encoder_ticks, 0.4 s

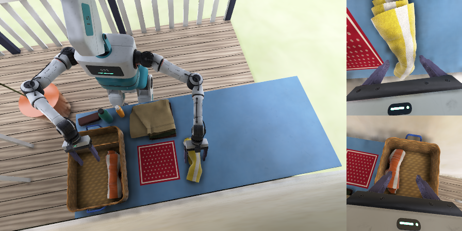R joints 107 18 -101 74 -90 64 43, 649 -34 216, 47 20 -86, 29 -95 -6, 87. L joints 57 72 -59 72 81 -57 11, 574 564 48, 48 1 -88, -20 98 -9, 108. Torso joints 330. Base. Camera 775 476 1296, -37 -5 -93, -8 100 -3
3264,2251,899,2889,1022,2773,2532,87,2696,2862,1371,2865,2971,1400,2171,108,330,0,0,2048

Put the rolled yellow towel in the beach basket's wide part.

3264,2251,899,2889,1022,2773,2532,87,2669,2847,1382,2815,3038,1425,2098,108,330,0,0,2048
